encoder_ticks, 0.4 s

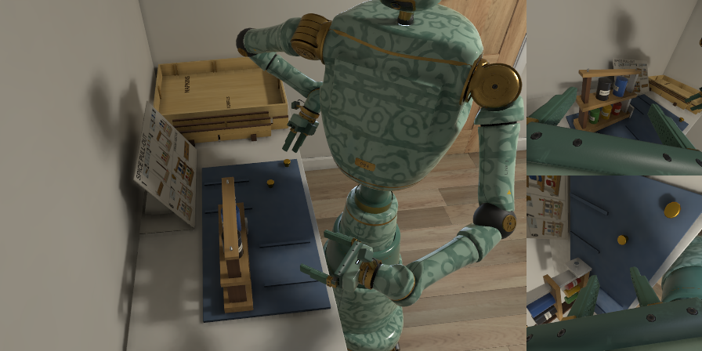R joints -34 67 -79 128 -29 -99 66, 9 -320 180, 55 -20 -81, -78 22 -59, 48. L joints 32 24 -42 76 -78 71 -110, 454 20 330, 0 -99 -11, -100 0 -1, 110. Torso joints 531. Base. Camera 1071 305 1250, -58 -41 -70, -55 84 -3
1667,2806,1148,3506,1720,918,2797,48,2411,2323,1571,2909,1163,2855,796,110,531,0,0,2048

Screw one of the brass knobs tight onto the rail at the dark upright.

1714,2904,1164,3496,1892,1199,2936,48,2411,2324,1571,2912,1162,2854,799,110,530,0,0,2048
